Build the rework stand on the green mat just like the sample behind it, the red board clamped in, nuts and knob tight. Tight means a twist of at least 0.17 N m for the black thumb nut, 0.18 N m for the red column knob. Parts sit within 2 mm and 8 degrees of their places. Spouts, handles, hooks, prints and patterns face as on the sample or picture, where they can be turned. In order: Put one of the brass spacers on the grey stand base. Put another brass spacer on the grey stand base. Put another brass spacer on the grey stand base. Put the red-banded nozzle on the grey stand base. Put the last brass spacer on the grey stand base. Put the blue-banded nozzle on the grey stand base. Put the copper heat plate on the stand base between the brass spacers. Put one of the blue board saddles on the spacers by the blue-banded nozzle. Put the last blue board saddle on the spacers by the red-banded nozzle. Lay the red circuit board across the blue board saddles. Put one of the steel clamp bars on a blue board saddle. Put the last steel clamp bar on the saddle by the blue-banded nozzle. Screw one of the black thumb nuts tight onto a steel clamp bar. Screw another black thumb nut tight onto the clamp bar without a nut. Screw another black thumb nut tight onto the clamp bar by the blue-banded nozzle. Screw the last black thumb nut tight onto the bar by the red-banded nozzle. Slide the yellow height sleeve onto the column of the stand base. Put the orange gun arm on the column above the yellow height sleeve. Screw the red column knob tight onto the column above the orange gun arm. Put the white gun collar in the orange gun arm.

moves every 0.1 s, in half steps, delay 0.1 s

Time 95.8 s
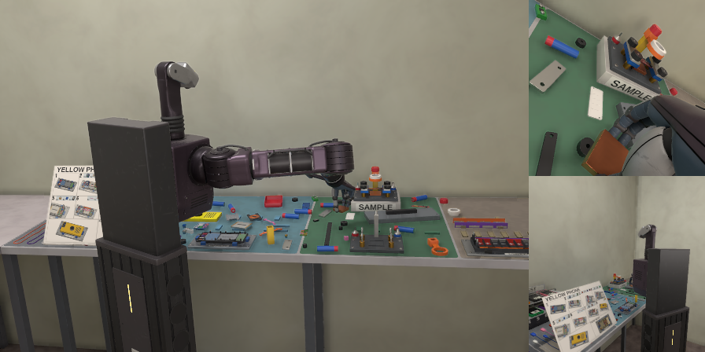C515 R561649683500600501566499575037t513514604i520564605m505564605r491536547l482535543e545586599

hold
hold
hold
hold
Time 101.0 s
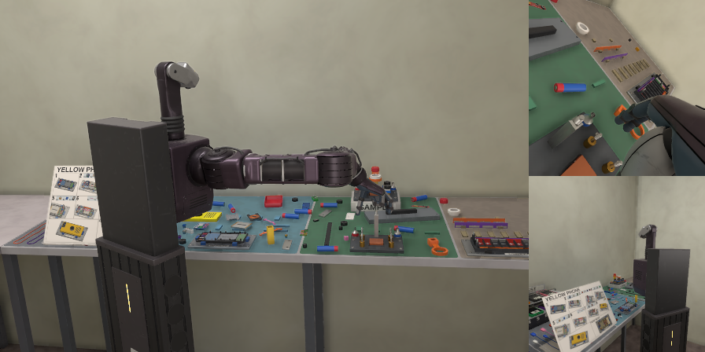C515 R577637649502600499599499517080t513491604i520587605m505588605r491534555l482533550e542584580

R450512610500458500500
R448520611501458502500
R447522610501456502500
R448522611501456502500
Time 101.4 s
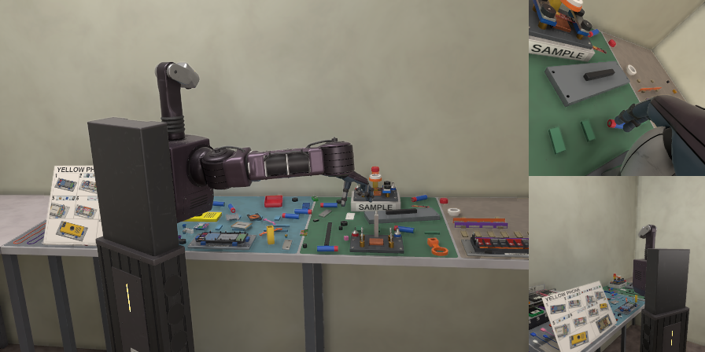C515 R566639672501600499589499546080t513491604i520587605m505588605r491534555l482533550e545583596

R450522610503458501500e502502584
R450522607502458499500
R449520608500458500500
R447522610501458502500
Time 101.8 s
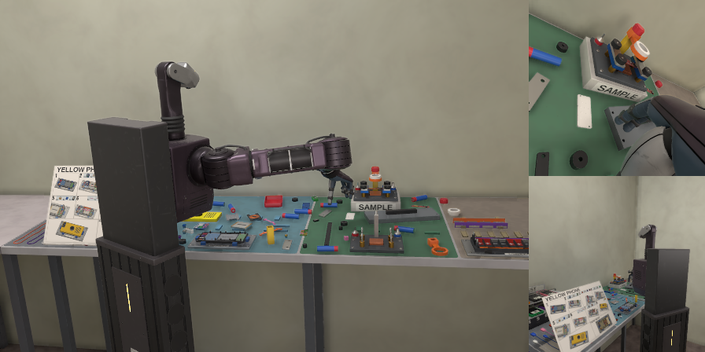C515 R555644695501600499570500572080t513491604i520587605m505588605r491534555l482533550e544584615

R449522608503460501500
R449522608502460499500
R450520607500460500500e465516594
R450522610500460500500e454518595
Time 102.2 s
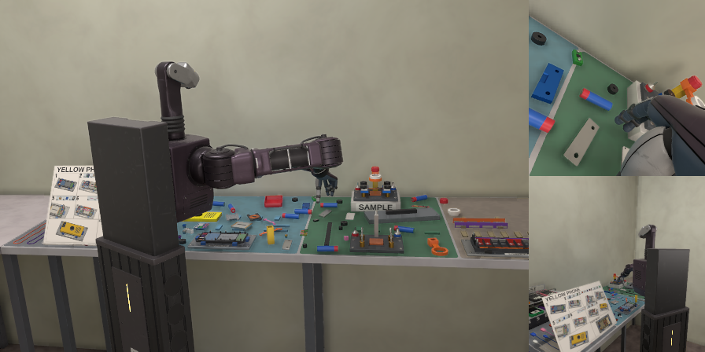C515 R544649718501600500545500589080t513491604i520587605m505588605r491534555l482533550e538588634

R452522606503462501500
R454524602503462501500
R462530582502468499500
R476536550502478499500
